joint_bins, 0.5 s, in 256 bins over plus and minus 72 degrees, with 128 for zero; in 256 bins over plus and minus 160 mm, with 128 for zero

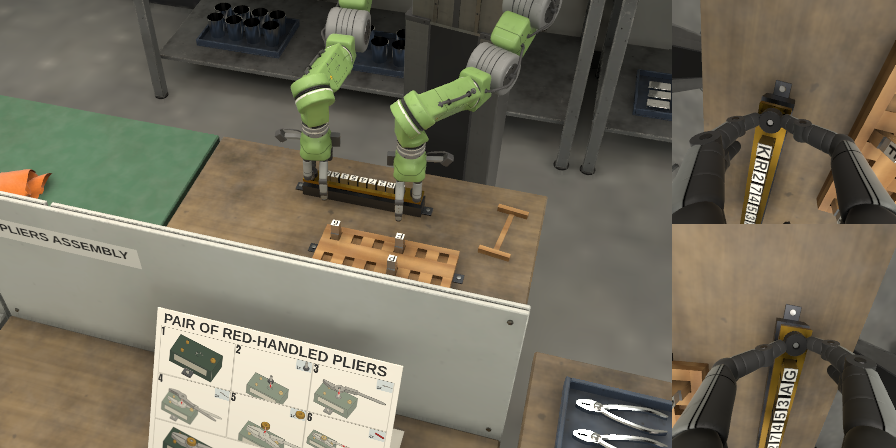R joints -13 -14 65 53 124 141 -64, 463 -114 61, -10 -5 -99, -92 -38 11, 20, tips 17 -4 142, 18 32 148, -18 60 147, -18 -60 147. L joints -13 -18 59 66 125 147 -23, 433 98 59, -10 -5 -99, 92 37 -11, 20, tips 19 3 141, 18 -33 147, -18 -60 147, -18 60 147. Torso joints 750. Base. Camera 1672 605 1330, -61 -34 -71, -46 89 -3

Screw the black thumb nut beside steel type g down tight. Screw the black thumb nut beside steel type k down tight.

128 128 128 128 128 128 129 10 128 128 128 128 128 128 128 128 128 128 128 128 128 128 129 127 127 128 127 9 128 128 128 128 128 128 128 128 128 128 128 128 128 128 128 128
